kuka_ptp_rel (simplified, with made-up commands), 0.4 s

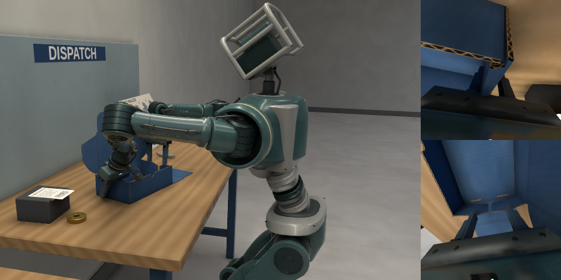R joints 83 27 -81 89 -97 95 -24, 495 -95 84, 2 2 -100, 100 -8 2, 64. L joints 103 37 -123 101 -112 50 -111, 546 163 24, 45 -7 -89, 13 99 -1, 30. Torso joints 318. Base. Camera -275 1167 515, 38 -90 -23, -92 -40 2

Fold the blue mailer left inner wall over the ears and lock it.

R: PTP_REL {A1 0.04, A2 0.14, A3 0.06, A4 0.12, A5 0.07, A6 0.01, A7 -0.03}
R: GRIP(64.1)
L: PTP_REL {A1 0.27, A2 -0.90, A3 0.26, A4 0.13, A5 0.22, A6 0.64, A7 0.73}
L: GRIP(28.4)
